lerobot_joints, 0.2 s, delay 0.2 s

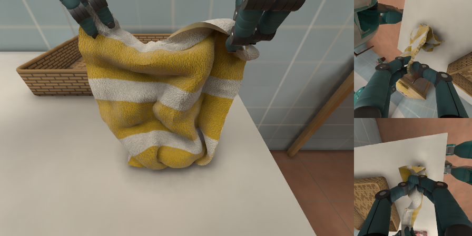R joints 93 49 -68 119 92 -91 -87, 373 -72 204, 8 0 -100, -99 7 -8, 0, tips 0 -5 142, 12 -2 141, -12 10 145. L joints 75 59 -57 97 -59 81 76, 414 101 208, -30 -54 -79, 82 28 -50, 0, tips 0 7 142, 12 -7 145, -12 -9 145. Torso joints 483. Base. Head 0 42. Camera 192 0 246, 74 0 -67, 0 -100 0
{"right_j1.pos": 93.3, "right_j2.pos": 49.2, "right_j3.pos": -68.4, "right_j4.pos": 118.8, "right_j5.pos": 91.8, "right_j6.pos": -91.5, "right_j7.pos": -86.7, "right_grip.pos": 0, "right_thumb_x.pos": 0.0, "right_thumb_y.pos": -4.5, "right_thumb_z.pos": 141.8, "right_index_x.pos": 11.5, "right_index_y.pos": -1.8, "right_index_z.pos": 140.6, "right_middle_x.pos": -11.5, "right_middle_y.pos": 9.5, "right_middle_z.pos": 145.1, "left_j1.pos": 75.2, "left_j2.pos": 59.1, "left_j3.pos": -56.8, "left_j4.pos": 96.5, "left_j5.pos": -59.4, "left_j6.pos": 80.8, "left_j7.pos": 76.2, "left_grip.pos": 0, "left_thumb_x.pos": 0.0, "left_thumb_y.pos": 6.6, "left_thumb_z.pos": 142.2, "left_index_x.pos": 11.5, "left_index_y.pos": -6.9, "left_index_z.pos": 144.9, "left_middle_x.pos": -11.5, "left_middle_y.pos": -8.8, "left_middle_z.pos": 144.9, "t1.pos": 483.5, "forward.pos": 0.0, "left.pos": 0.0, "turn_left.pos": 0.0, "pan.pos": 0.0, "tilt.pos": 41.9}

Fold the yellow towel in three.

{"right_j1.pos": 94.5, "right_j2.pos": 50.0, "right_j3.pos": -67.3, "right_j4.pos": 117.6, "right_j5.pos": 93.1, "right_j6.pos": -92.5, "right_j7.pos": -88.3, "right_grip.pos": 0, "right_thumb_x.pos": 0.0, "right_thumb_y.pos": 11.8, "right_thumb_z.pos": 132.2, "right_index_x.pos": 11.5, "right_index_y.pos": -6.5, "right_index_z.pos": 137.9, "right_middle_x.pos": -11.5, "right_middle_y.pos": -8.7, "right_middle_z.pos": 136.9, "left_j1.pos": 76.0, "left_j2.pos": 60.8, "left_j3.pos": -55.5, "left_j4.pos": 98.9, "left_j5.pos": -59.9, "left_j6.pos": 79.8, "left_j7.pos": 76.7, "left_grip.pos": 0, "left_thumb_x.pos": 0.0, "left_thumb_y.pos": -11.5, "left_thumb_z.pos": 132.0, "left_index_x.pos": 11.5, "left_index_y.pos": 8.2, "left_index_z.pos": 137.6, "left_middle_x.pos": -11.5, "left_middle_y.pos": 7.0, "left_middle_z.pos": 137.1, "t1.pos": 483.4, "forward.pos": 0.1, "left.pos": 0.0, "turn_left.pos": 0.0, "pan.pos": 0.0, "tilt.pos": 41.9}
